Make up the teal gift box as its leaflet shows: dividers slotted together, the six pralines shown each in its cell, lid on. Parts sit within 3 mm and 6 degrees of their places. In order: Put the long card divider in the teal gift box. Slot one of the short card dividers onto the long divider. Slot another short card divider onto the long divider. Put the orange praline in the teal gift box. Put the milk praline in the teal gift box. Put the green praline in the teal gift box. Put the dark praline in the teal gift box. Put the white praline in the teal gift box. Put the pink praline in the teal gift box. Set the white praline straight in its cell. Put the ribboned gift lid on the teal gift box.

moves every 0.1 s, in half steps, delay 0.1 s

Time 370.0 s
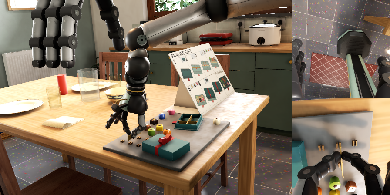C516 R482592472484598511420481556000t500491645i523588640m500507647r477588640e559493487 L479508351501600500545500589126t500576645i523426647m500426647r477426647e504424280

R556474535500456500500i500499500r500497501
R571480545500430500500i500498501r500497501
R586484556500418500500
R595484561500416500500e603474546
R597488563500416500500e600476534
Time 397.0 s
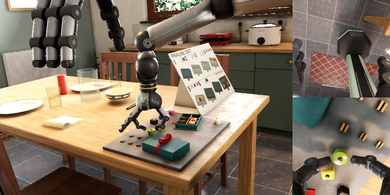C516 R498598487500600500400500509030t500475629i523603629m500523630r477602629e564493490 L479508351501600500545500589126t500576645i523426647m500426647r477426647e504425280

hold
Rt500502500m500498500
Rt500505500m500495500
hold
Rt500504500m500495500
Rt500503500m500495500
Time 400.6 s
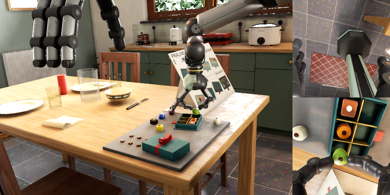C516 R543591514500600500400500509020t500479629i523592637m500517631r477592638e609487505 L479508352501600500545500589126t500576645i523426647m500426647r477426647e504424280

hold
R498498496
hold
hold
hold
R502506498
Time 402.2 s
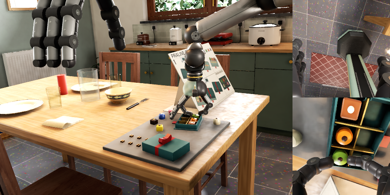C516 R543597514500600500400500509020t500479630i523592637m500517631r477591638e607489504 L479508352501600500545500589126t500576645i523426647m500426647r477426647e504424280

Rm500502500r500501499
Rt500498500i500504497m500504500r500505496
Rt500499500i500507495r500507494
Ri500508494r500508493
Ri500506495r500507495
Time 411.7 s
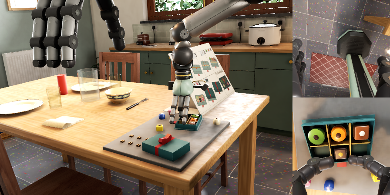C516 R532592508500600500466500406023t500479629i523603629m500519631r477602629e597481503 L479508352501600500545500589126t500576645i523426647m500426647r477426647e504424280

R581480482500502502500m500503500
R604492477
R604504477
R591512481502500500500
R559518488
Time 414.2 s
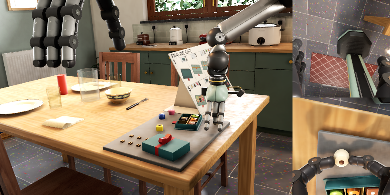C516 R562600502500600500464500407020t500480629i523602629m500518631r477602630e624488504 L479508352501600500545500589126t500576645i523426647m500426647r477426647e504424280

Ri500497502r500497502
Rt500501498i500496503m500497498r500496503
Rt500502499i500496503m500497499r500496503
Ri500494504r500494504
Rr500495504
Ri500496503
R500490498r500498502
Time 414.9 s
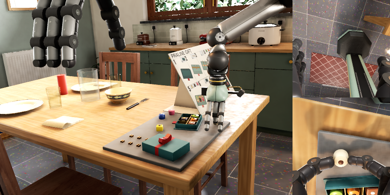C516 R562600502500600500464500407020t500480629i523594635m500518630r477594636e624488504 L479508352501600500545500589126t500576645i523426647m500426647r477426647e504424280

R500482498
R502474498
R500470500
R490466505500504500500
R475466513500514500500
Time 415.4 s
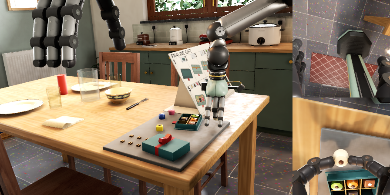C516 R561593503500600500463499407020t500480629i523594636m500518631r477593637e626486503 L479508352501600500545500589126t500576645i523426647m500426647r477426647e504424280

R454472523500536500500
R433478533500558498500
R418488542500572498500
R416498543500572500500e410498503
R429504535500564500500e418500500
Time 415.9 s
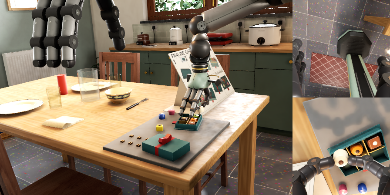C516 R543589513500600499422500438020t500480629i523594636m500518631r477593637e608485505 L479508352501600500545500589126t500576645i523426647m500426647r477426647e504425280

R450506525502550500500
R469510515502528500500
R483512508
R494510503500500502500
R500502500
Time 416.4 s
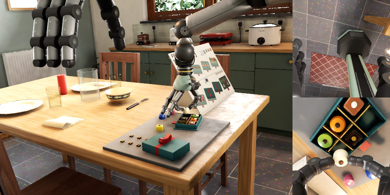C516 R534592517500600500409500458020t500480629i523594636m500518631r477593637e599487504 L479508352501600500545500589126t500576645i523426647m500426647r477426647e504425280

hold
hold
R502504498
R504512498
R504516498
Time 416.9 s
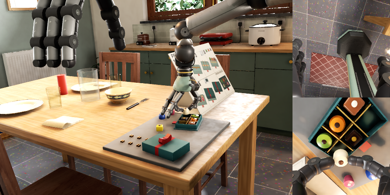C516 R534594517500600500409500458020t500480629i523594636m500518631r477593637e599488504 L479508352501600500545500589126t500576645i523426647m500426647r477426647e504425280

R502514498
R502512498
R502508498
hold
R500500498t500501500i500499501m500498499
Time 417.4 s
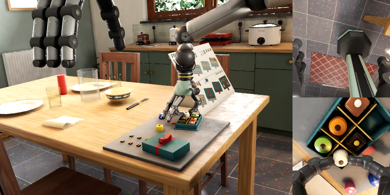C516 R534597517500600500409500458020t500480629i523594636m500518631r477593637e598489504 L479508352501600500545500589126t500576645i523426647m500426647r477426647e504425280

Ri500499500m500499500
Rt500499500i500500499m500501500
Ri500501500
Rt500498500m500502500
Ri500504497m500502500r500504497
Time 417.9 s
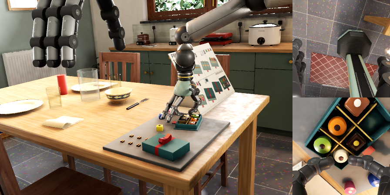C516 R534597517500600500409500458022t500479629i523595635m500519631r477593637e598489504 L479508352501600500545500589126t500576645i523426647m500426647r477426647e504425280

Ri500505496r500507495
Ri500506495r500507494
Ri500505495r500506495
Ri500503497
hold
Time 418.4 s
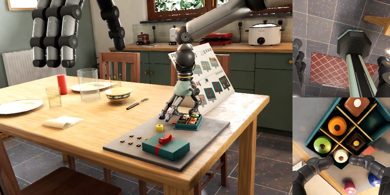C516 R534597517500600500409500458024t500478629i523601631m500520631r477602630e598489504 L479508352501600500545500589126t500576645i523426647m500426647r477426647e504425280

Rr500501499
R502490500i500501499
R502482500
R502474498
R500470498502502500500t500498500m500502500
R493470511502510502500m500503500
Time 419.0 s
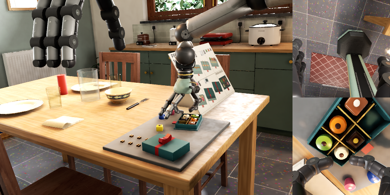C516 R534593517500600500409500458024t500478629i523602629m500520631r477603629e599487504 L479508352501600500545500589126t500576645i523426647m500426647r477426647e504425280

R483472528504520504500t500498500
R465480552511540507500
R451490571515558509500
R453502569517560508500
R461510554517552506500e446510487
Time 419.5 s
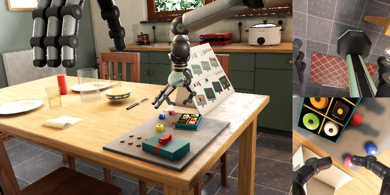C516 R526589530496599509400497491029t500476629i523602629m500523631r477603629e592488502 L479508352501600500545500589126t500576645i523426647m500426647r477426647e504425280

R477514532510530503500
R488514519
R497510506
hold
hold
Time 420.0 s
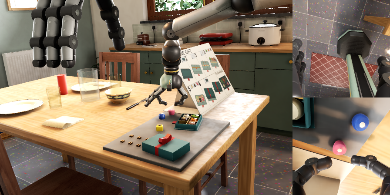C516 R521592537497599516401495509029t500476629i523602629m500523631r477603629e586490501 L479508352501600500545500589126t500576645i523426647m500426647r477426647e504425280

R502498498
R502500498
R502508498500500502500
R502516498
R502518496
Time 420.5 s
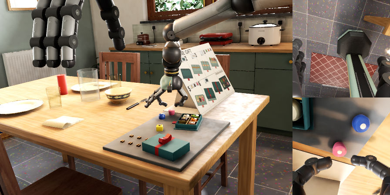C516 R521595537496599516401495509029t500476629i523602629m500523631r477603629e586491501 L479508352501600500545500589126t500576645i523426647m500426647r477426647e504425280

R500518496
R500514498
R502508498
R502502498
hold
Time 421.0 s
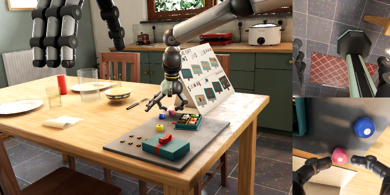C516 R521598537496599516401495509029t500476629i523602629m500523631r477603629e585493500 L479508352501600500545500589126t500576645i523426647m500426647r477426647e504425280

Rt500503500m500498500
Rt500506500m500495500
Rm500495500
Rm500495500
Rm500495500
Rt500498499i500499501m500497498r500499501
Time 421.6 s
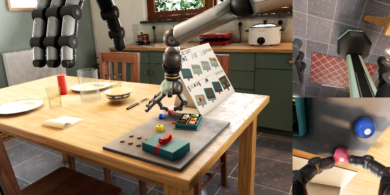C516 R521598537496599516401495509021t500481629i523602629m500519632r477603629e585493500 L479508352501600500545500589126t500576645i523426647m500426647r477426647e504425280

Rt500499499i500498502r500496504
Rt500501499i500497503m500496498r500494505
Ri500496503m500497499
Ri500495504
Ri500495504r500497502
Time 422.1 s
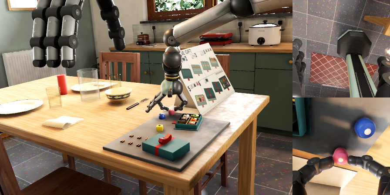C516 R521598537496599516401495509021t500479629i523598633m500518631r477597634e585493500 L479508352501600500545500589126t500576645i523426647m500426647r477426647e504425280

Rr500497502
R502490498i500496503r500497502
R502482498
R502474498
R501468494500498500500
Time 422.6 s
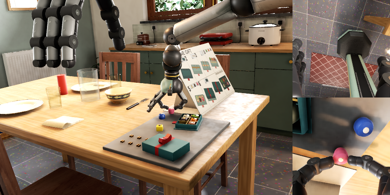C516 R521595537496599516401494509021t500479629i523593636m500518631r477594636e586492501 L479508352501600500545500589126t500576645i523426647m500426647r477426647e504425280

R495464474500492500500
R489464447500486500500
R481472411500474500500
R476480384500460500500e498484502
R479486373500448500500e500486500
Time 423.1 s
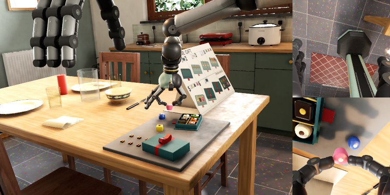C516 R517588520493599515401494489021t500479629i523593636m500518631r477593636e590487502 L479508352501600500545500589126t500576645i523426647m500426647r477426647e504425280

R490490382500440500500e500488502
R504494419500428500500
R512498457500418500500
R520500480500412500500
R523500488500410500500
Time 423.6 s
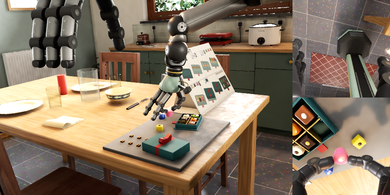C516 R517587500485599507431495428021t500480629i523593636m500518631r477593636e595485503 L479508352501600500545500589126t500576645i523426647m500426647r477426647e504425280

R525500493500408500500e526492503
R528502495500410500500e522490504
R524502498500410500500e515492505
R524504500500410500500e504494500
R518502500500416502500e496490498
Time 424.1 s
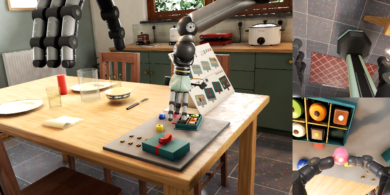C516 R524588499485599493509494401020t500480629i523593636m500518631r477593636e601483504 L479508352501600500545500589126t500576645i523426647m500426647r477426647e504425280

R516502500502426502500e492490499
R518510498502456500500e496502500
R522516496e504506502
R518512496500498500500e506504501
Re500500500
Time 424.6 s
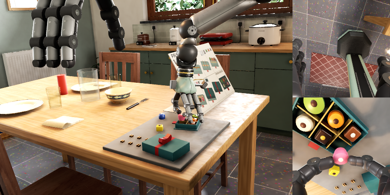C516 R528591499488599489543495410020t500480629i523593636m500518631r477593636e602482504 L479508352501600500545500589126t500576645i523426647m500426647r477426647e504424280

hold
hold
R498506502
R496514504500500498500
R498518502
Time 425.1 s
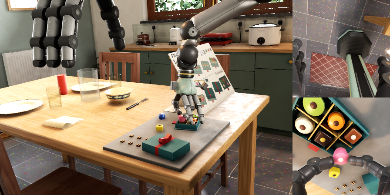C516 R528593500488599488543494410020t500480629i523593636m500518631r477593636e601483504 L479508352501600500545500589126t500576645i523426647m500426647r477426647e504425280

R500518500
R502514498
R502510498
hold
R502502498t500502499m500498500
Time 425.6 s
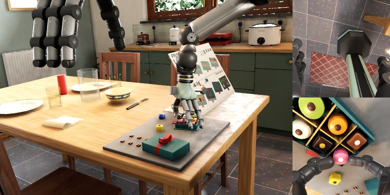C516 R528597500489599488543494410020t500480629i523593636m500518631r477593636e599485504 L479508352501600500545500589126t500576645i523426647m500426647r477426647e504425280

Rt500501500m500499500
Rt500499500m500501500
hold
Rt500498500m500502500
Ri500503498m500502500r500503498
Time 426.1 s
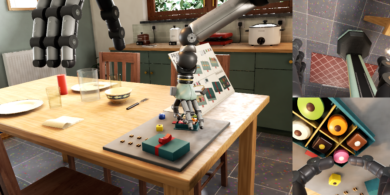C516 R528597500489599488543494410023t500479629i523593636m500519631r477593636e599485504 L479508352501600500545500589126t500576645i523426647m500426647r477426647e504425280

Ri500506495r500506495
Ri500507494r500507494
Ri500506495r500506495
Rr500504497
hold
Ri500502499r500501499
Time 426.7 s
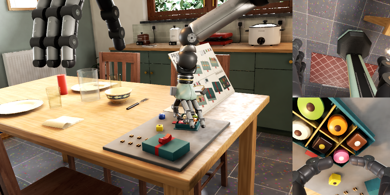C516 R528597500489599488543494410025t500478629i523601630m500520631r477602630e599485504 L479508352501600500545500589126t500576645i523426647m500426647r477426647e504425280

hold
R500496500
R500490500
R502480498
R502468498
R502460498
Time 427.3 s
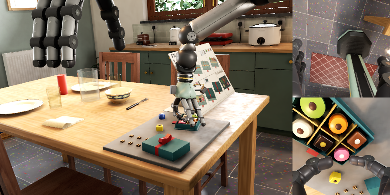C516 R528594500489599488543494410025t500478629i523603629m500520631r477602629e601483504 L479508352501600500545500589126t500576645i523426647m500426647r477426647e504425280

R502460498
R502468498
R502482498
hold
hold
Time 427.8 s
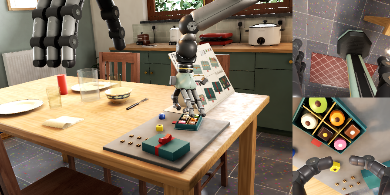C516 R528587500488599488543494410025t500478629i523603629m500520631r477602629e603481504 L479508352501600500545500589126t500576645i523426647m500426647r477426647e504425280

R505498508504496498500t500499500m500502500
R510496519506490497500
R516496539509482493500
R522500554513476491500t500499500
R524506560515472488500
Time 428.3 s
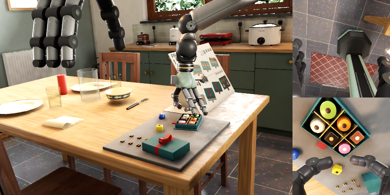C516 R530587506493599492551497414027t500477629i523603629m500522631r477602629e601480504 L479508352501600500545500589126t500576645i523426647m500426647r477426647e504425280

R522512554515472488500
R516516537511482493500e486512499
R510516517
R507510505
hold
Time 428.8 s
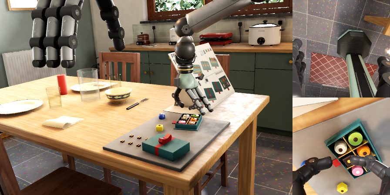C516 R535591517500600500564500423028t500477629i523603629m500522631r477602629e598482504 L479508352501600500545500589126t500576645i523426647m500426647r477426647e504425280

hold
hold
hold
R500508496
R502520496498500500500
R502524498
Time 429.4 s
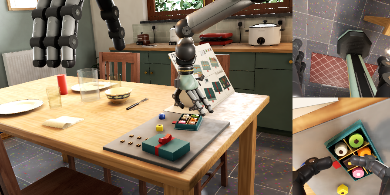C516 R535592517500600501564500423028t500477629i523603629m500522631r477602629e598482504 L479508352501600500545500589126t500576645i523426647m500426647r477426647e504425280

R502520498
R502514498
R502508498
hold
hold
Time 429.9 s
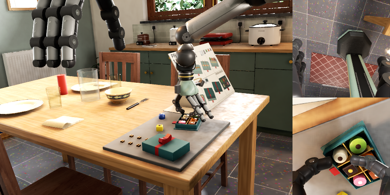C516 R535597516500600500564500423028t500477629i523603629m500522631r477602629e596485503 L479508352501600500545500589126t500576645i523426647m500426647r477426647e504425280

Rt500502500m500498499
Rt500505500m500494499
Rm500495500
Rt500504500m500495500
Rt500503500m500495500
Rt500503500m500495500
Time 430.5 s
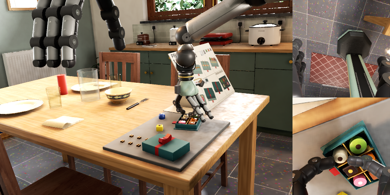C516 R535597517500600500564500423017t500481629i523603629m500516631r477602629e596485503 L479508352501600500545500589126t500576645i523426647m500426647r477426647e504425280

Rt500503500m500495500
Rt500504500m500495500
Rt500504500m500495500
Rt500504500m500495500
R502500498t500504500m500495500
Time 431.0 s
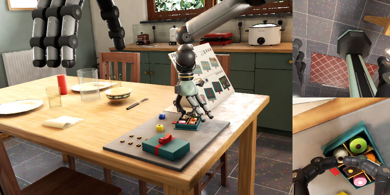C516 R535597517500600500564500423005t500486629i523603629m500509631r477602629e596485503 L479508352501600500545500589126t500576645i523426647m500426647r477426647e504424280

Rt500504499m500495500
Rt500504499
Rt500505499
Rt500504500
Rt500504500
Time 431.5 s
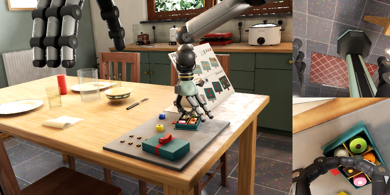C516 R535597516500600500564500423000t500491629i523603629m500505630r477602629e596485503 L479508352501600500545500589126t500576645i523426647m500426647r477426647e504425280

Rt500499500
Rt500501499i500499501m500498499r500498502
Ri500497502m500497499
R502500500i500497503r500497503
R502500502r500496504
Ri500496503r500495504
R502500502m500498499
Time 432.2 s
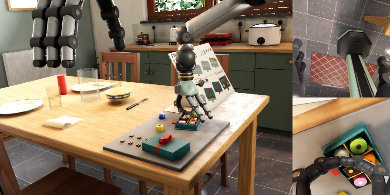C516 R535597517500600500564500423000t500490629i523599632m500504630r477598633e596485503 L479508352501600500545500589126t500576645i523426647m500426647r477426647e504425280

Rt500498500i500499501m500502500r500499501
Rt500492500i500504497m500510500r500504496
Rt500489502i500506495m500515501r500506495
Rt500490501m500515501r500504496
Rm500513501
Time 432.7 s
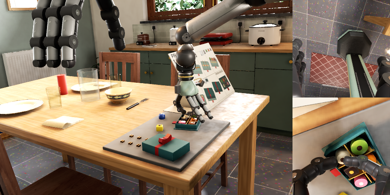C516 R535597517500600500564500423015t500482630i523601631m500515630r477598633e596485503 L479508352501600500545500589126t500576645i523426647m500426647r477426647e504425280

Ri500502498m500510501
Rt500498499m500502500
Rm500498500
hold
Ri500503497
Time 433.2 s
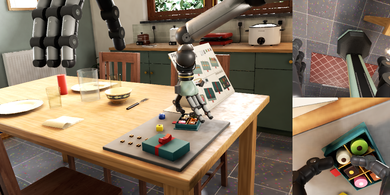C516 R535597517500600500564500423024t500479628i523601631m500521631r477598633e596485503 L479508352501600500545500589126t500576645i523426647m500426647r477426647e504425280

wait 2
R502490498
R502480498
R500470500
R502464498
R502464498
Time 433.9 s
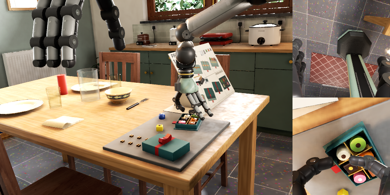C516 R535593517500600500564500423024t500478629i523601631m500520631r477598633e598483504 L479508352501600500545500589126t500576645i523426647m500426647r477426647e504425280

R502472498
R502484498
hold
hold
R503514494t500498500m500502500
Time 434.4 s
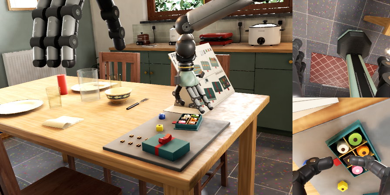C516 R535588517500600500564500423024t500478629i523601631m500520631r477598633e599481504 L479508352501600500545500589126t500576645i523426647m500426647r477426647e504425280

R505530489500502500500
R505536491
R504532496
R502522496
R502514498
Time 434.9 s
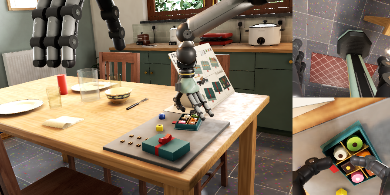C516 R536596516500600499564499423028t500477629i523601631m500522631r477598633e598485504 L479508352501600500545500589126t500576645i523426647m500426647r477426647e504425280

R500506498502500502500
hold
hold
Rt500503500i500502498m500498500
Rt500506500m500495500
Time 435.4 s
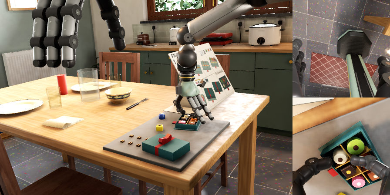C516 R536597516500600500564500423027t500477629i523601631m500522631r477598633e598485504 L479508352501600500545500589126t500576645i523426647m500426647r477426647e504425280

hold
Rm500495500
Rm500495500
Rt500502500m500495500
Rt500503500m500495500
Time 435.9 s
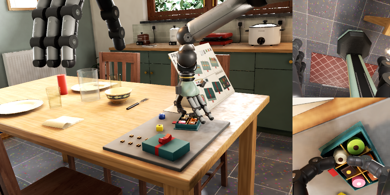C516 R536597516500600500564501423015t500482629i523600631m500515631r477598633e598485504 L479508352501600500545500589126t500576645i523426647m500426647r477426647e504425280

Rt500503500m500499500
Rt500504500m500500499
Rt500504500
Rt500504500
Rt500504500
hold
Rt500503500
Rt500503500
